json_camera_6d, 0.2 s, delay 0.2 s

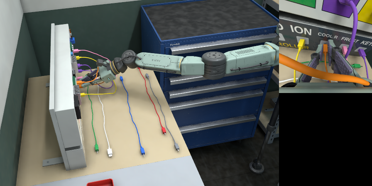R -252 -46 1432, -87 42 24, -21 -77 60, 12. Base. Camera 914, -3 -78 -62
{"arm": {"position": [-0.252, -0.046, 1.432], "rotation": [-0.438, -0.475, -0.763, -0.207, -0.773, 0.600], "gripper": 0.012}, "base": [0.000, 0.000, 0.000]}

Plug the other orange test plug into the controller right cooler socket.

{"arm": {"position": [-0.267, -0.042, 1.432], "rotation": [-0.425, -0.480, -0.767, -0.204, -0.775, 0.598], "gripper": 0.000}, "base": [0.000, 0.000, 0.000]}
